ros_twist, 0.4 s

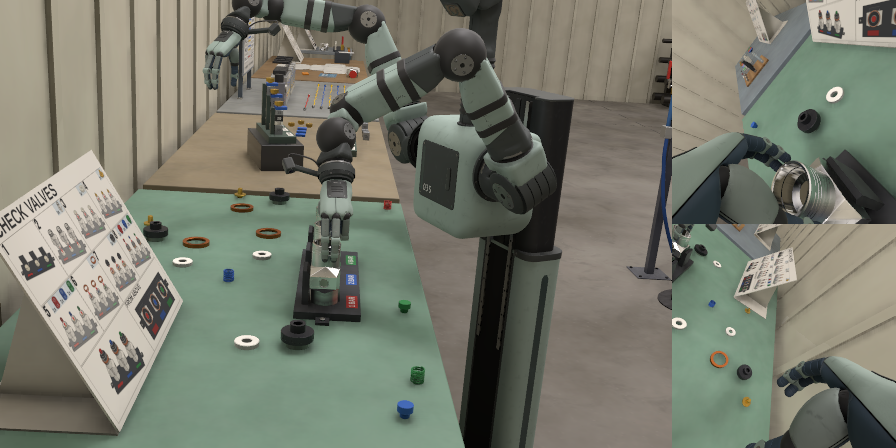R 503 -351 318, 0 -1 -100, 83 56 0, 60, tips 13 3 105, 20 76 106, 5 75 106, -8 34 55. L 490 237 113, -1 0 -100, -34 -94 0, 62, tips 13 -1 105, 20 -75 105, 6 -75 105, -8 -34 53. Base. Camera 1030 1402 547, -41 -86 -29, -91 41 5

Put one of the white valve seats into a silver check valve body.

right_twist: {linear: {x: 0.000, y: 0.000, z: 0.000}, angular: {x: 0.00, y: 0.00, z: 0.00}}
right_gripper: {position: 0.060}
right_thumb: {thumb_x: 0.000, thumb_y: 0.000, thumb_z: 0.000}
right_index: {index_x: 0.000, index_y: 0.000, index_z: 0.000}
right_middle: {middle_x: 0.000, middle_y: 0.000, middle_z: 0.000}
right_ring: {ring_x: 0.000, ring_y: 0.000, ring_z: 0.000}
left_twist: {linear: {x: 0.018, y: 0.008, z: 0.058}, angular: {x: 0.00, y: 0.00, z: -0.06}}
left_gripper: {position: 0.060}
left_thumb: {thumb_x: 0.000, thumb_y: -0.002, thumb_z: 0.000}
left_index: {index_x: 0.000, index_y: 0.000, index_z: 0.000}
left_middle: {middle_x: 0.000, middle_y: 0.000, middle_z: 0.000}
left_ring: {ring_x: 0.000, ring_y: 0.000, ring_z: 0.002}
cmd_vel: {linear: {x: 0.000, y: 0.000}, angular: {z: 0.000}}
